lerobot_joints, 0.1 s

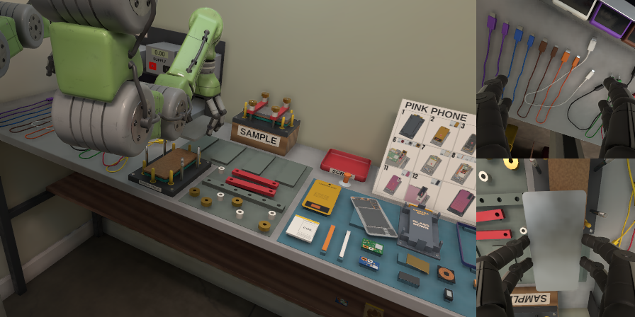R joints -21 2 59 58 107 162 32, 513 -33 122, 1 0 -100, -11 99 0, 67, tips 18 -41 146, 18 42 147, -18 42 147, -18 -41 147. L joints 34 10 76 22 127 139 -148, 496 480 145, 0 0 -100, 50 -87 0, 126, tips 18 74 147, 18 -74 147, -18 -74 147, -18 74 147. Torso joints 734. Base. Camera -201 -565 498, 77 43 -46, 54 -84 11
{"right_j1.pos": -20.9, "right_j2.pos": 2.4, "right_j3.pos": 58.6, "right_j4.pos": 57.6, "right_j5.pos": 107.1, "right_j6.pos": 162.4, "right_j7.pos": 31.7, "right_grip.pos": 53, "right_thumb_x.pos": 18.4, "right_thumb_y.pos": -41.3, "right_thumb_z.pos": 146.4, "right_index_x.pos": 18.4, "right_index_y.pos": 42.1, "right_index_z.pos": 146.6, "right_middle_x.pos": -18.4, "right_middle_y.pos": 42.2, "right_middle_z.pos": 146.6, "right_ring_x.pos": -18.4, "right_ring_y.pos": -41.2, "right_ring_z.pos": 146.6, "left_j1.pos": 34.2, "left_j2.pos": 10.0, "left_j3.pos": 76.1, "left_j4.pos": 22.1, "left_j5.pos": 126.9, "left_j6.pos": 138.9, "left_j7.pos": -147.5, "left_grip.pos": 100, "left_thumb_x.pos": 18.4, "left_thumb_y.pos": 74.0, "left_thumb_z.pos": 146.6, "left_index_x.pos": 18.4, "left_index_y.pos": -74.1, "left_index_z.pos": 146.5, "left_middle_x.pos": -18.4, "left_middle_y.pos": -74.1, "left_middle_z.pos": 146.5, "left_ring_x.pos": -18.4, "left_ring_y.pos": 74.1, "left_ring_z.pos": 146.5, "t1.pos": 733.9, "forward.pos": 0.0, "left.pos": 0.0, "turn_left.pos": 0.0}

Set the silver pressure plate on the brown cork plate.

{"right_j1.pos": -24.8, "right_j2.pos": -10.4, "right_j3.pos": 70.9, "right_j4.pos": 57.8, "right_j5.pos": 104.3, "right_j6.pos": 165.4, "right_j7.pos": 32.4, "right_grip.pos": 42, "right_thumb_x.pos": 18.4, "right_thumb_y.pos": -29.4, "right_thumb_z.pos": 144.7, "right_index_x.pos": 18.4, "right_index_y.pos": 24.7, "right_index_z.pos": 143.8, "right_middle_x.pos": -18.4, "right_middle_y.pos": 23.7, "right_middle_z.pos": 144.4, "right_ring_x.pos": -18.4, "right_ring_y.pos": -23.3, "right_ring_z.pos": 143.9, "left_j1.pos": 34.2, "left_j2.pos": 9.9, "left_j3.pos": 76.2, "left_j4.pos": 22.3, "left_j5.pos": 126.9, "left_j6.pos": 138.8, "left_j7.pos": -147.5, "left_grip.pos": 100, "left_thumb_x.pos": 18.4, "left_thumb_y.pos": 74.0, "left_thumb_z.pos": 146.6, "left_index_x.pos": 18.4, "left_index_y.pos": -74.1, "left_index_z.pos": 146.5, "left_middle_x.pos": -18.4, "left_middle_y.pos": -74.1, "left_middle_z.pos": 146.5, "left_ring_x.pos": -18.4, "left_ring_y.pos": 74.1, "left_ring_z.pos": 146.5, "t1.pos": 733.9, "forward.pos": 0.1, "left.pos": 0.0, "turn_left.pos": 0.0}
